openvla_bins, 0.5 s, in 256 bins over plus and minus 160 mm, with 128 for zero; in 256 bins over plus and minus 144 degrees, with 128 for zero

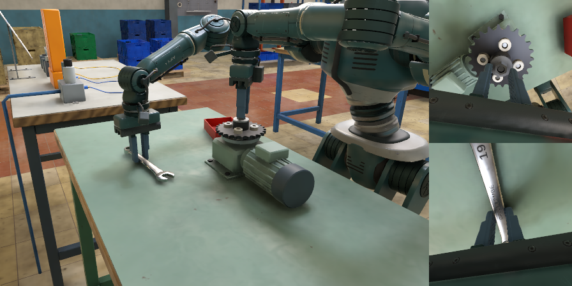R -201 35 963, 0 93 38, -80 22 -55, 19. L 71 -81 898, -2 93 37, 30 -35 89, 28. Base. Camera 405, 1 -93 -37

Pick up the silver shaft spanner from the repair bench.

168 59 115 128 119 124 0 160 124 69 128 128 128 102 128 128 128
